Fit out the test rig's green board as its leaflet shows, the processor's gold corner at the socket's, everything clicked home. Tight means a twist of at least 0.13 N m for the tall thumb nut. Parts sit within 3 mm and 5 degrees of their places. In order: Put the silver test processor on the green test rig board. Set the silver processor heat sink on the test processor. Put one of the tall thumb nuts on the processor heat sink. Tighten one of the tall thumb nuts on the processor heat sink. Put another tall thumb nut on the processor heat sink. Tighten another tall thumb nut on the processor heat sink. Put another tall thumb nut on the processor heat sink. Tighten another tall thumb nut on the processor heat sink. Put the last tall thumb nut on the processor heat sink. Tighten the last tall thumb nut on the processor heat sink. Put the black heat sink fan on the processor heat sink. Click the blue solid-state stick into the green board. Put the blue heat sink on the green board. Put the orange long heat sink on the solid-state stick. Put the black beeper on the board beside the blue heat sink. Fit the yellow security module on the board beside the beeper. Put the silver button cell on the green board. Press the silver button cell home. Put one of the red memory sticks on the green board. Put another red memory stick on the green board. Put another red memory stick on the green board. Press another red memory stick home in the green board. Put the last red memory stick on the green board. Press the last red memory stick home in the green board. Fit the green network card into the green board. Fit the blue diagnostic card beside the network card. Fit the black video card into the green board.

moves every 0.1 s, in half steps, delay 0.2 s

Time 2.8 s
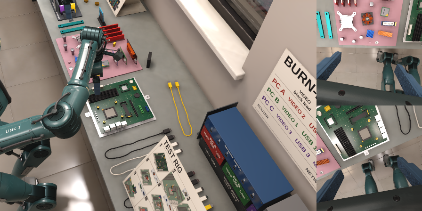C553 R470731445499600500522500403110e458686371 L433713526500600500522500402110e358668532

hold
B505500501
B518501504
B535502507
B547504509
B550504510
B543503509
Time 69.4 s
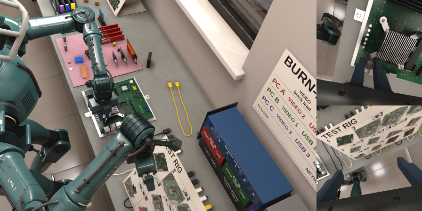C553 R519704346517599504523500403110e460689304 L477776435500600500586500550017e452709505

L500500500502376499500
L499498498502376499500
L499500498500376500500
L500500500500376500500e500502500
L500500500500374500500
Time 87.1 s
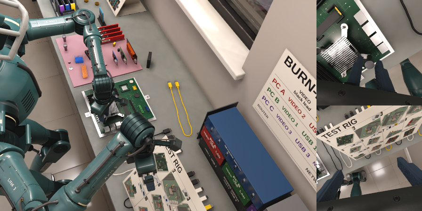C553 R519704346517599504523500403110e460689304 L477776436500600500467500406025e452712505

L500500500500378500500e498504504
L500500500502378499500
L500500500502394499475
L499500498500474500500
L500500500500564500500e500492503
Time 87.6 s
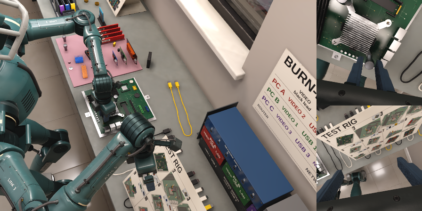C553 R519704346516599504523500403110e460689304 L477776436500600500569500428025e452713506

L500500500500612500500
L500500500500622500500
L500500500498624501500
L498500501498624501500e500490503
L498498501500622500500
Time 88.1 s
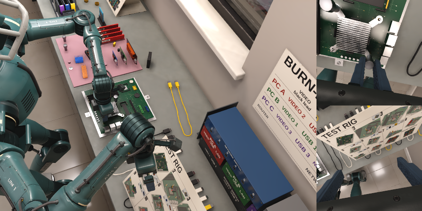C553 R519704346516599504523500403110e460689304 L477776435500600500532500405017e452713505

L498498501500622500500
L498498501501622502500
L500498503501624502500e502492496
L500498503501624502500
L500498503501622502500
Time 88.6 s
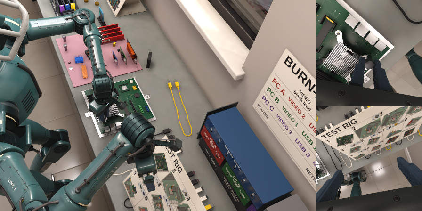C553 R519704346516599504523500403110e460689304 L477776435500600500430500429017e452712505

L500498503501622502500
L500498503501622502500e502490496
L500498503501622502500
L501498502501622502500
L501498502501622502500
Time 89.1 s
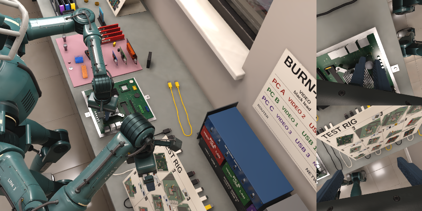C553 R519704346516599504523500403110e460688304 L477776435500600500405500530017e452710505

L501498502500624500500e502492496
L501498502500624500500
L501498502500622500500
L501498502500622500500
L501498502500624500500
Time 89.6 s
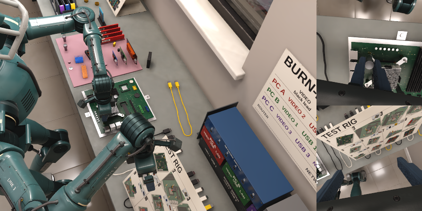C553 R519704346516599504523500403110e459688303 L477776435500600500484500599017e452709505

L501498502500626500500e502490499
L501498502500618500500
L501498502502578499500
hold
L501500502500508500500
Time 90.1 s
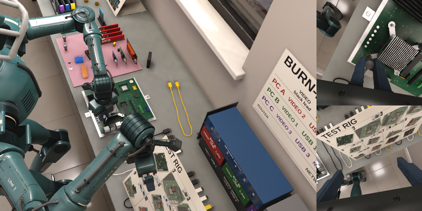C553 R519704346517599504523500403110e460689304 L477776435500600500579501562017e452708505

hold
hold
L501500502500502500511
hold
L500500500
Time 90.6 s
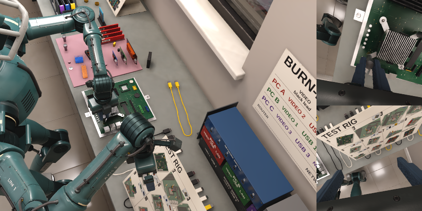C553 R519704346517599504523500403110e460689304 L477776435500600500587500550015e452708505

hold
L498498501
L495482506500498500500
L489466519500490500500
L476460544500464500500
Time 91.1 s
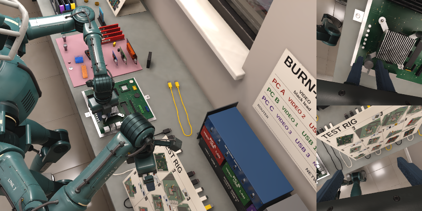C553 R519704346516599504523500403110e460689304 L477776436500600500587500550026e452708505

L462464572500438500505
L447474597500418500500e436480593
L439482611500410500500e418480599
L436490616501408502500
L436496616501406502500
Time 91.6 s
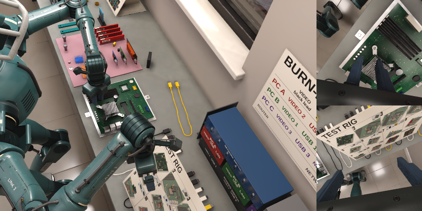C553 R519704346516599504523500403110e460689304 L468767453501600500554500584026e443703520

L436500616501406502500
L436502616501406502500
L437506618501406502500
L437508618501406502500
L434510617501406502500
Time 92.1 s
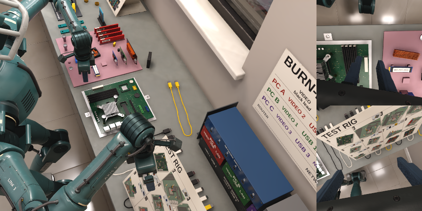C553 R519704346516599504523501403110e460689304 L452766483500600500473500596031e413703543

L436510616500408500500
L437512618500408500500
L437514618501406502500
L438516616501406502500
L439518614501408502500e393514464
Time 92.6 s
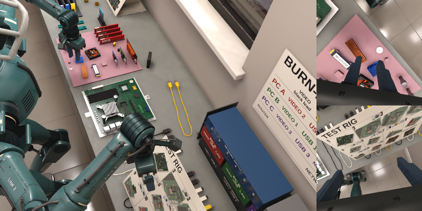C553 R519704346516599504523501403110e460689304 L435769513501600499410501544031e372708549

L444518604501410502500e416516467
L452520591501416502500
L465520565503440500500
L476520541503468500500
L489512519500488500500
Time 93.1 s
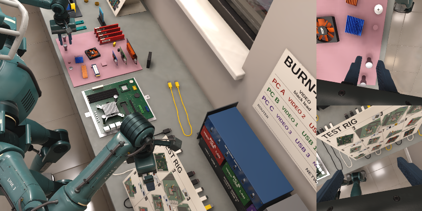C553 R519704346517599504523500403110e460688304 L421774540500600499406500466031e347711541

hold
hold
L502500499
L502504499
L500518500
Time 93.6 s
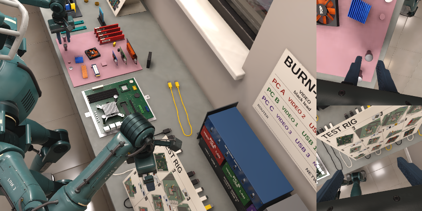C553 R519704346516599504523500403110e459688304 L418776543501600499409500458031e344711540

L500532500
L501536502
L502532499
L500520500
hold
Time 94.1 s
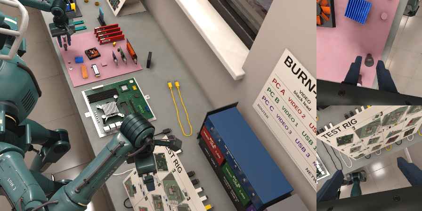C553 R519704346516599504523500403110e459688304 L419782543500600499409500458031e345710540

hold
L500500500502500499469
hold
L500500500
hold
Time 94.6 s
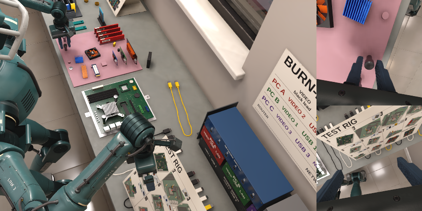C553 R519704346516599504523500403110e460688304 L419784543501600500409501458022e346710541

hold
hold
L508482491500488500500
L518464478500472500500
L540454451500446500500
L561456425500426500500
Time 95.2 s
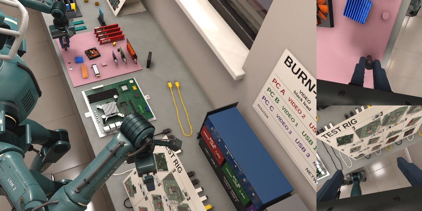C553 R519704346517599504523500403110e460688304 L419783543501600500411501455017e346710541

L574460407500416500500
L580464397500412500500
L583470395500412500500
Re500500500 L583474392500412500500e645478517
L583478392499412498500e652474500
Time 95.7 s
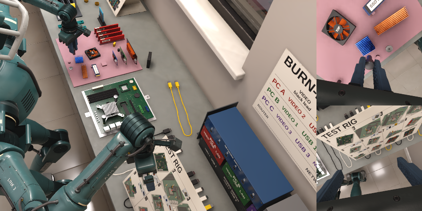C553 R519704346517599504523500403110e460688304 L435772524501600501454501411017e364708548

L585478391499410498500e655472484
L584482389497410500500e649476470
L585484391499412498500e646478453
L586486390499412498500e639480438
L588490388499412498500
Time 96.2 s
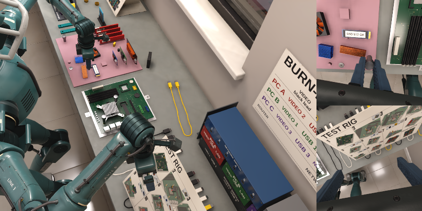C553 R519704346516599504523500403110e459688303 L456766495499600501530501405017e403702547

L588492388499412498500
L586496390499412498500
L586502390500410497500e598496398
L586510392500412497500e584500396
L576520405499414498500e568508402
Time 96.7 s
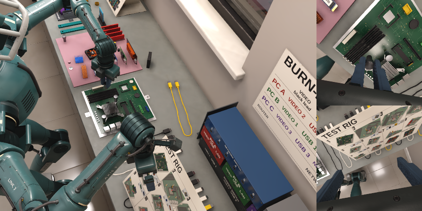C553 R519704346517599504523500403110e460689304 L478763466499600500589501454017e436699527

L560530428499418498500
L538536458500442497500
L519538482500468497500
L508526497
L503510500499496498500
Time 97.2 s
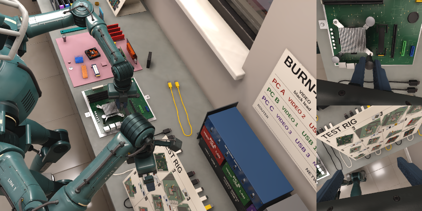C553 R519704346516599504523500403110e460688304 L495769444499600500598501522017e452702504

hold
hold
L498506501
L500510500
L500514500
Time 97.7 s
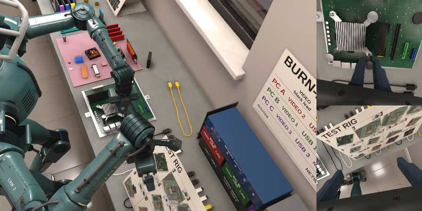C553 R519704346517599504523500403110e460688304 L496772444500600499596500528017e453704504

L500512500
L500514500
L500514500
hold
hold
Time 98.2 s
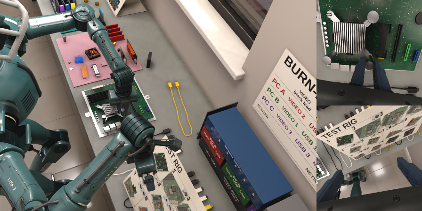C553 R519704346517599504523500403110e460688304 L496775444500600499596500528017e453705504

L500502500500550500500
L500502500500598500500e500502500
L500502500500622500500
L500502500500622500500
L500502500500624500500e502500496
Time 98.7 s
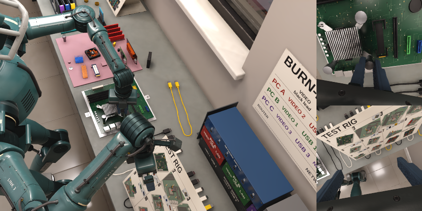C553 R519704346517599504523500403110e459688304 L496776444500600499600500494017e453706504

L500502500500624500500
L500502500501624502500
L500502500501622502500
L500502500501624502500e502502499
L500500500501624502500
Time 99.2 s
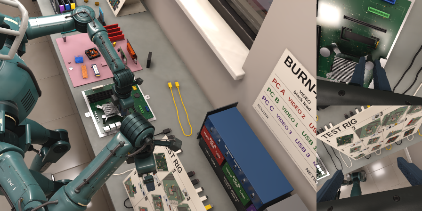C553 R519704346516599504523500403110e459688303 L496776444500600500540500408017e453707504

L501500502501624502500
L501500502501624502500e502502499
L501500502501624502500
L501500502501622502500e502496499
L501500502501622502500
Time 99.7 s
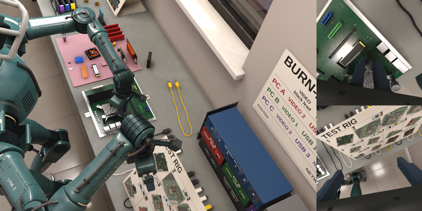C553 R519704346517599504523500403110e459688303 L496776444500600500436500424017e453708504

L501500502503624500500
L501500502500624500500e502500499
L501500502500624500500
L501500502502624499500
L501500502502624499500e502500499
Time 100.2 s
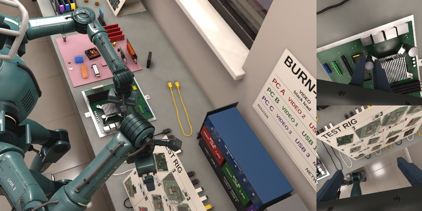C553 R519704346517599504523500403110e459688304 L496776444500600500403500523017e453708504

L501500502501624502500
L503500500503624500500
L501500502502622499500e502496499
L501500502500622500500
L500500500500624500500
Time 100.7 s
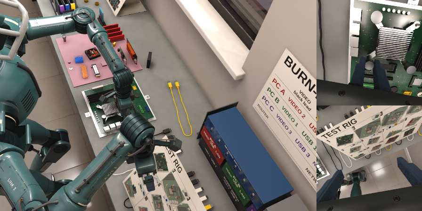C553 R519704346517599504523500403110e460689304 L496776444500600500478500597017e453709504

L502500499500616500500
L502500499500574500500
L502500499502530499500
hold
hold
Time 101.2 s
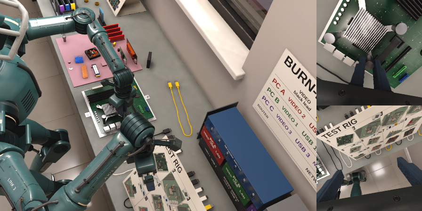C553 R519704346517599504523500403110e460689304 L496776444500600499568501574017e453709504

L500500500500450500510e500492500
L501500502500400500508
L502500499502376499500
L500502500502374499500e504494495
L500500500500374500500
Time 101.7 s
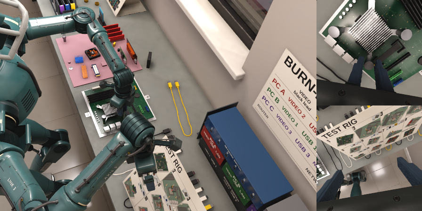C553 R519704346517599504523500403110e459688303 L496776444500600499542501591025e453709504

L500498500499376498500
L500500500500376500500e502498499
L500502500500376500500
L500500500500374500500
L500500500502374499500e502498499
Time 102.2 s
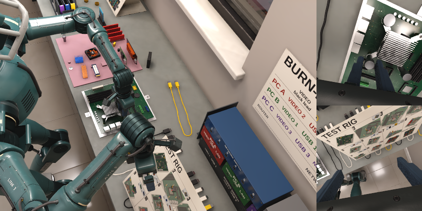C553 R519704346517599504523500403110e460689304 L496776444500600500437500577025e453708504

L500500500502376499500
L499500498500376500500e502494499
L500500500499374498500
L500500500499374498500
L500500500500376500500e501500502
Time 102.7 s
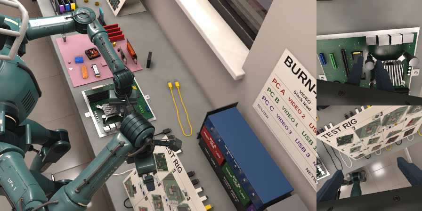C553 R519704346517599504523500403110e460688304 L496776444500600501403500477025e453708503

L500500500500376500500
L500500500500376500500e502496499
L500500500500374500500
L500500500499374498500e501496502
L499500498499376498500
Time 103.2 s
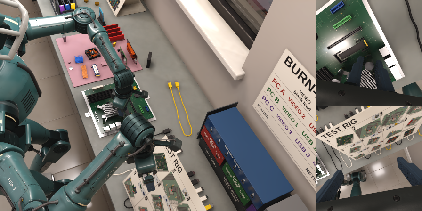C553 R519704346516599504523500403110e459688304 L496776444499600500479500402025e453708503

Re501500502 L498500501500376500500e500494500
L500500500500374500500
L500500500500374500500
L500498500500392500475e498492501
L500500500500476500500
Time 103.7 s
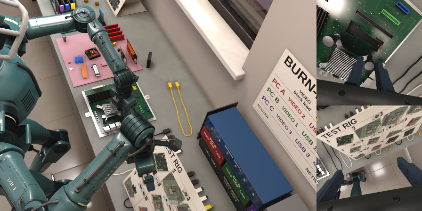C553 R519704346516599504523500403110e459688304 L496776444499600500579500439025e453707504

L502500499500566500500
L500500500500614500500
L500500500500624500500e500502500
L498500501500624500500
L500500500500624500500
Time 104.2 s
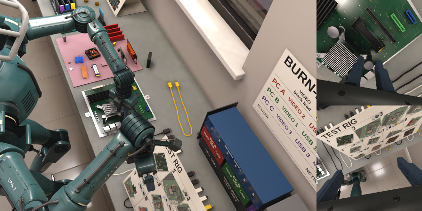C553 R519704346517599504523500403110e460689304 L496776444499600499579500438025e453707504

L500500500501626502500e500500497
L500500500501626502500
L500500500501624502500
L500500500501624502500e502502499
L500500500501626502500
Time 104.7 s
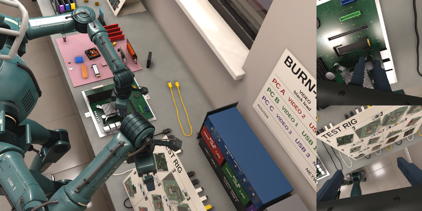C553 R519704346517599504523500403110e459688304 L496776444500600500478500402017e453707504

L501502502501626502500e502498499
L501502502501624502500
L501502502501624502500
L501502502500624500500e502500499
L501502502500626500500
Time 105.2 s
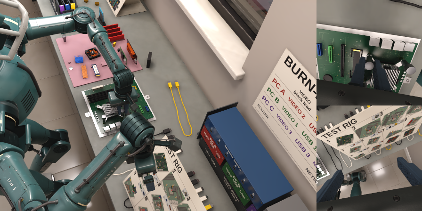C553 R519704346517599504523500403110e459688304 L496776444500600500403500477017e453708504

L501502502501626502500
L501502502501626502500e500500500
L501502502500624500500
L503502500500624500500
L503502500501624502500e500498500
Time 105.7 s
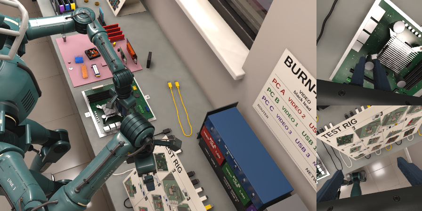C553 R519704346517599504523500403110e459688304 L496776444500600500437500578017e453708504

L503502500501626502500
L503502500500626500500
L503502500500616500500
L503502500500574500500
L502502499500530500500
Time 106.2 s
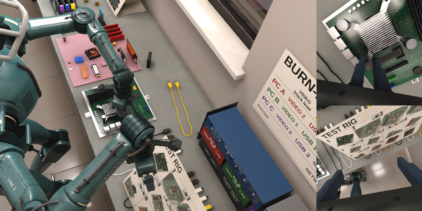C553 R519704346517599504523500403110e460689304 L496776444500600499542500591017e453709504

hold
hold
L500500500500500500500
hold
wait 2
L502500499500448500510
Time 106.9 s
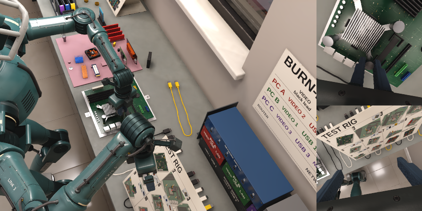C553 R519704346516599504523500403110e460689304 L496776444500600499570500571017e453709504

L502502499500398500508
L502502499500376500500e502500496
L500500500502376499500
L500500500502376499500e500492500
L500502500500376500500
